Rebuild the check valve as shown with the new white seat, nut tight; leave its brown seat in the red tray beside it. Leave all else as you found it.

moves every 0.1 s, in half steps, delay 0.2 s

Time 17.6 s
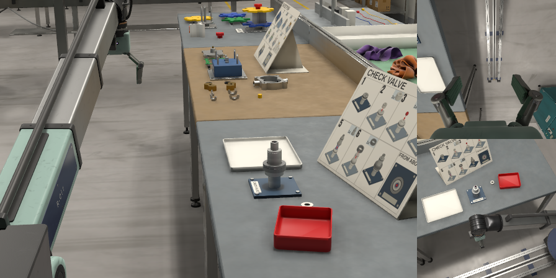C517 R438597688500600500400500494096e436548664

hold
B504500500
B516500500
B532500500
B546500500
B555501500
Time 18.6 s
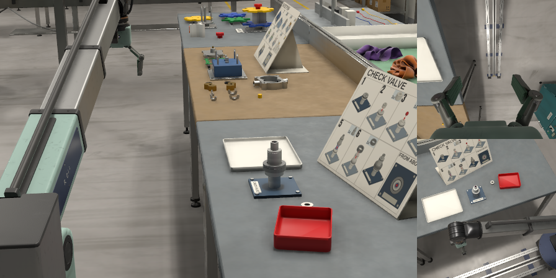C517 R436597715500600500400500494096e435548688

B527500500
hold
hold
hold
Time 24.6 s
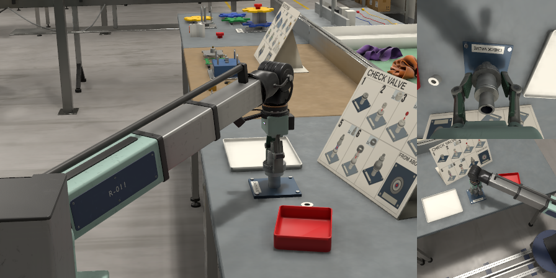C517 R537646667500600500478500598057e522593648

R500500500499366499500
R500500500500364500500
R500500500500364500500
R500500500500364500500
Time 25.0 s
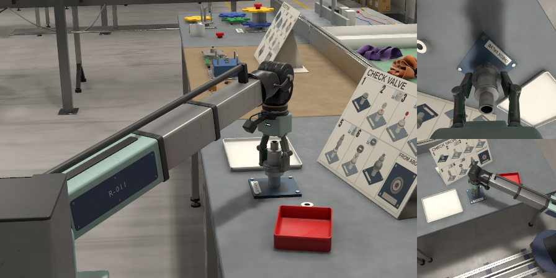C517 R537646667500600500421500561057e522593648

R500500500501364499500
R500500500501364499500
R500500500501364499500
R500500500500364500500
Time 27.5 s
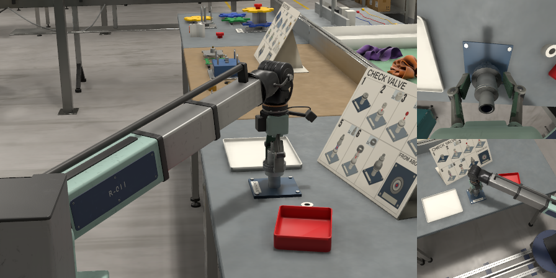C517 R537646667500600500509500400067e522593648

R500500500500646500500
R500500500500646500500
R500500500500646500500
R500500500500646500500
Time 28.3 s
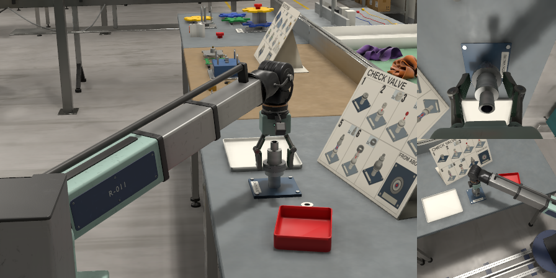C517 R537646667500600500400500500067e522593648

R500500500500646500500
R500500500500646500500
R500500500500646500500
R500500500500646500500
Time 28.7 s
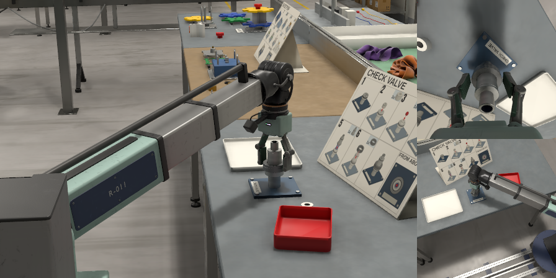C517 R537646667500600500433500574067e522593648

R500500500500648500500
R500500500500648500500
R500500500500648500500
R500500500500646500500
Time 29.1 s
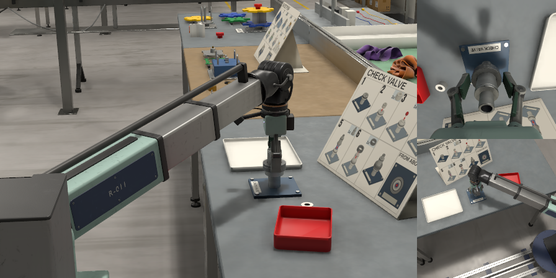C517 R537646667500600500510500600067e522593648

R500500500500646500500
R500500500500646500500
R500500500500646500500
R500500500500646500500
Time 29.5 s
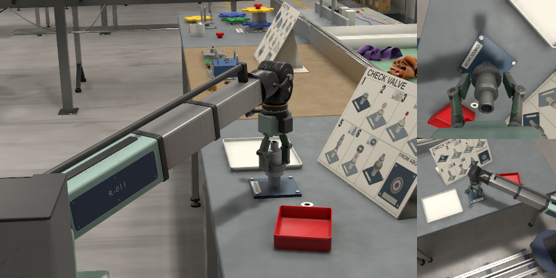C517 R537646667500600500580500560067e522593648

R500500500500640500500
R500500500500600500500
R500500500500556500500
hold
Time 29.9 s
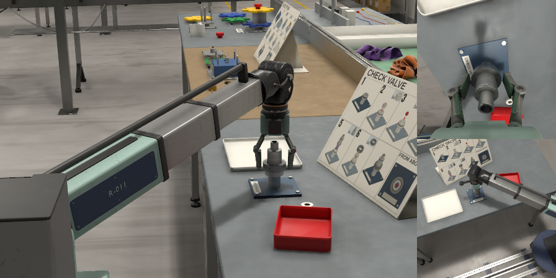C517 R537646667500600500598500482067e522593648

hold
hold
hold
R499500501500500500460
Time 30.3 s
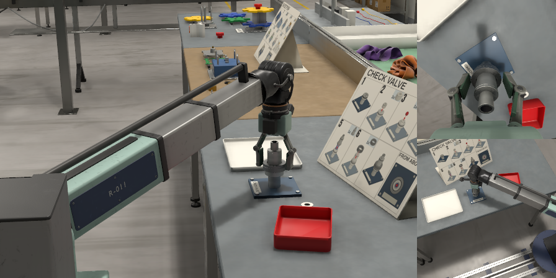C517 R537646667500600500591500458067e522593648

R499500501500500500460
R500500500500500500460
R500500500500500500460
R500500500500500500490
R500500500500500500490
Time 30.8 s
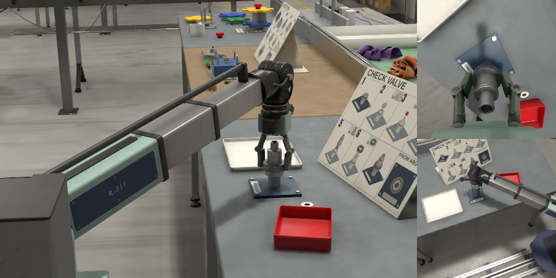C517 R537646667500600500591500458058e522593648

R500500500500476500490
R500500500500432500500
R500500500500392500500
R500500500500370500500
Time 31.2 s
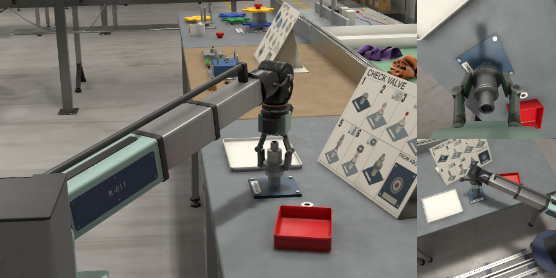C517 R537646667500600500593500464058e522592648

R500500500500362500500
R500500500500360500500
R500500500500358500500
R500500500500358500500
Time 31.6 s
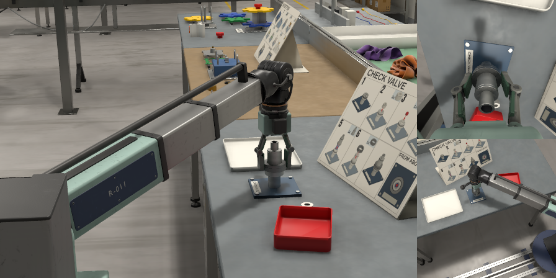C517 R537646667500600500594500534058e522592648

R500500500500358500500
R500500500500358500500
R500500500500358500500
R500500500500358500500
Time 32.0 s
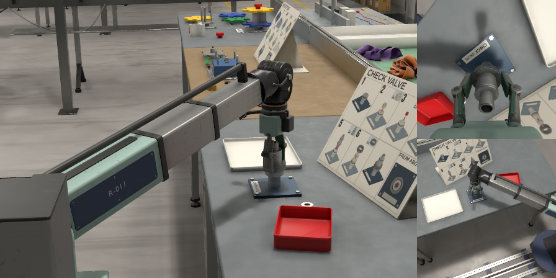C517 R537646667500600500541500591058e522592648

R500500500500358500500
R500500500500358500500
R500500500500358500500
R500500500500358500500
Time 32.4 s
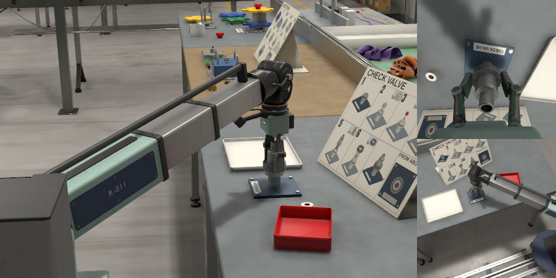C517 R537645667500600500463500593058e522592648

R500502500500358500500
R500502500500358500500
R500502500500358500500
R500502500500358500500
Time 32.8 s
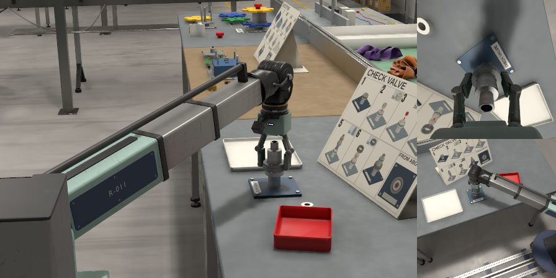C517 R537645667500600500407500537058e522592648

R500502500500358500500
R499502501500358500500
R499502501500358500500
R499502501500358500500
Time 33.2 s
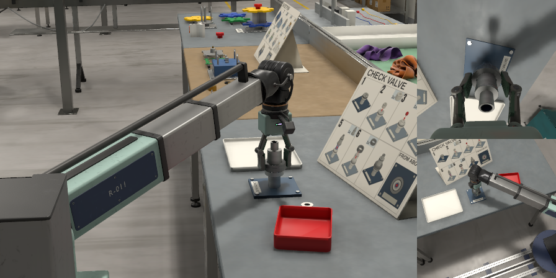C517 R537645667500600500409500459058e522592648

R499502501500358500500
R500502500500358500500
R500502500500358500500
R500502500500358500500
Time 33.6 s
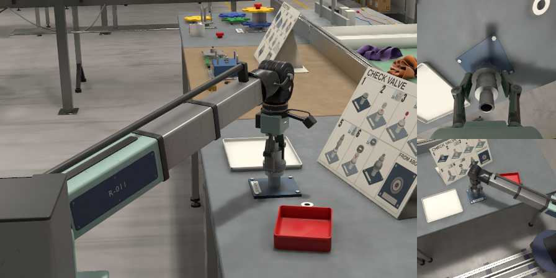C517 R537645667500600500466500406058e522592648

R499502501500370500500
R499502501500392500500
R500502500500424500510
R500502500500458500500
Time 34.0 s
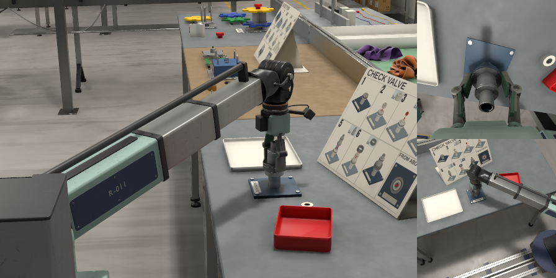C517 R537645667500600500542500409058e522592648

hold
hold
hold
hold
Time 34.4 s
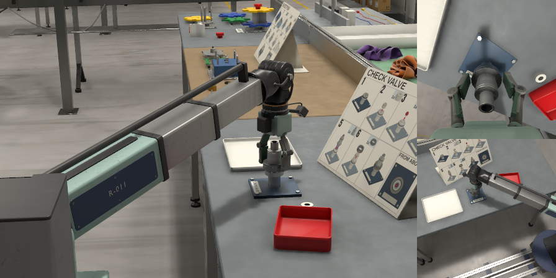C517 R537645667500600500563500422068e522592648

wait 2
R500500500500546500500
R500500500500592500500
R500500500500630500500
R500500500500642500500
R500500500500646500500
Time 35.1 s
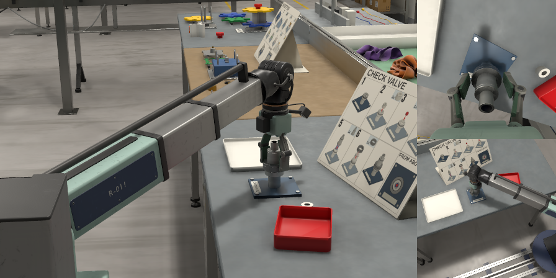C517 R537645667500600500547500412068e522592648

R500500500500646500500
R500500500500646500500
R500500500500646500500
R500500500500646500500
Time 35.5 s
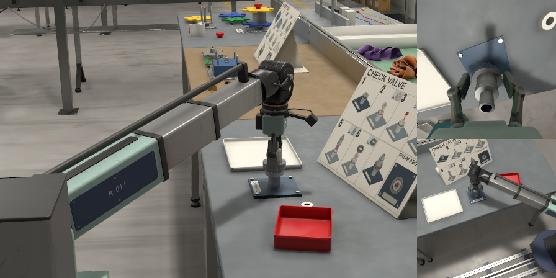C517 R537645667500600500468500405068e522592648

R500500500500646500500
R500500500500646500500
R500500500500648500500
R500500500500648500500
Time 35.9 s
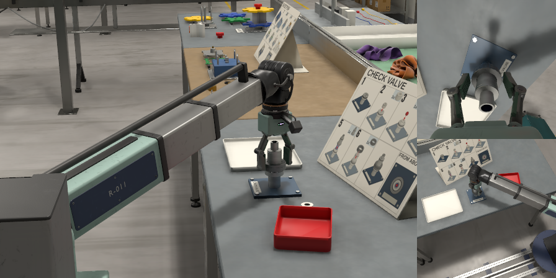C517 R537645667500600500408500460068e522592648

R500500500500648500500
R500500500500646500500
R500500500500646500500
R500500500500646500500
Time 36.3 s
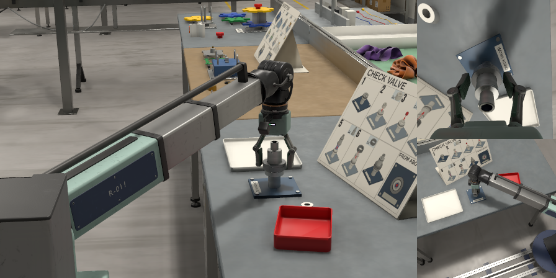C517 R537645667500600500409500541068e522592648

R500500500500646500500
R500500500501646501500
R500500500501646501500
R500500500501648501500
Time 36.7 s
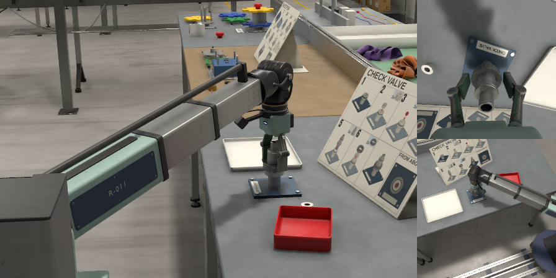C517 R537645667501600500469500595068e522592648

R500500500500648500500
R500500500500648500500
R500500500500646500500
R500500500500646500500
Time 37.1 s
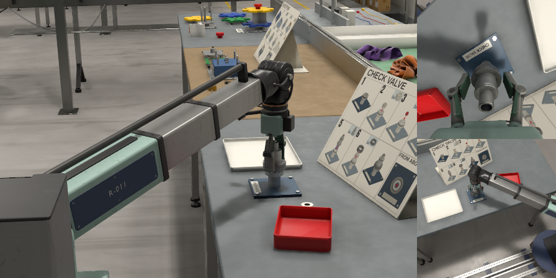C517 R537645667500600500550500587068e522592648

R500500500500646500500
R499500499500646500500
R499500499500640500500
R500500500500600500500
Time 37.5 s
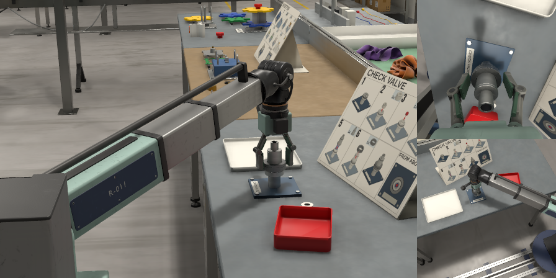C517 R537645667500600500598500522068e522592648

R500500500500556500500
hold
hold
hold
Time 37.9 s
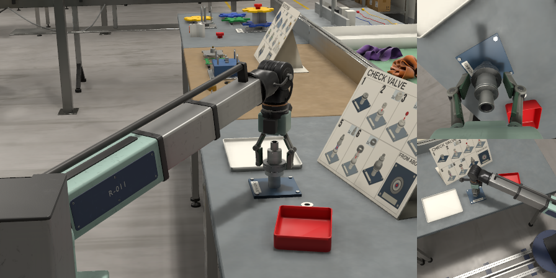C517 R537645667500600500592500460068e522592648

hold
R500500500500500500460
R500500500500500500460
R500500500500500500460
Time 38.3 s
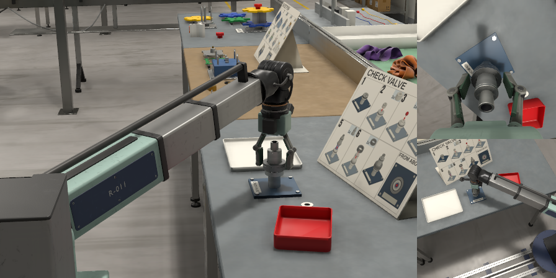C517 R537645667500600500591500458068e522592648

R500500500500500500460
R500500500500500500490
R500500500500500500490
R500500500500476500490
R500500500500434500500
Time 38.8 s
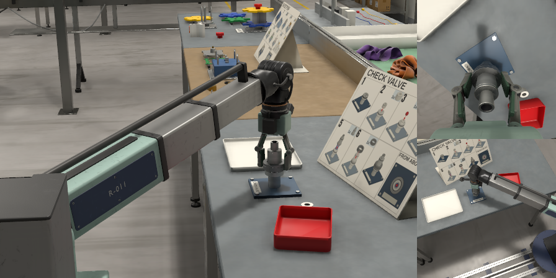C517 R537645667500600500591500458058e522592648

R500500500500392500500
R500500500500370500500
R500500500500362500500
R500500500500358500500
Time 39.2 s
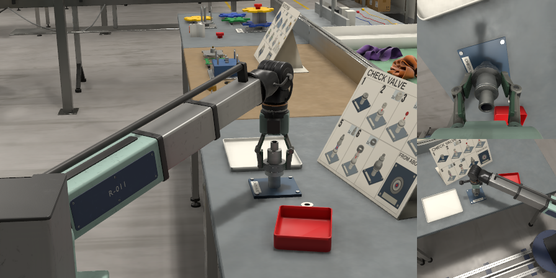C517 R537645667500600500600500495058e522592648

R500500500500358500500
R500500500500358500500
R500500500500358500500
R500500500500358500500
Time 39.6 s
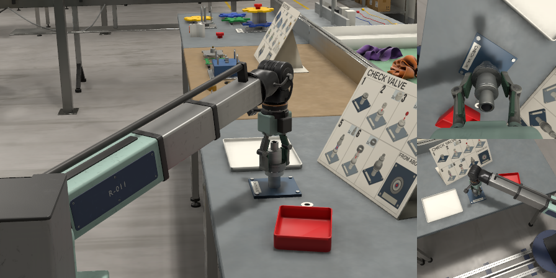C517 R537645667500600500573500568058e522592648

R500500500500358500500
R500500500500358500500
R500500500500358500500
R500500500500358500500
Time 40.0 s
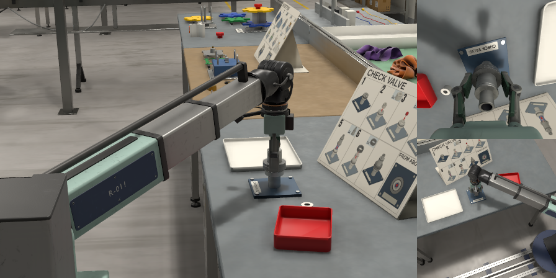C517 R537645667500600500502500600058e522592648

R500500500500358500500
R500500500500358500500
R500500500500358500500
R500500500500358500500
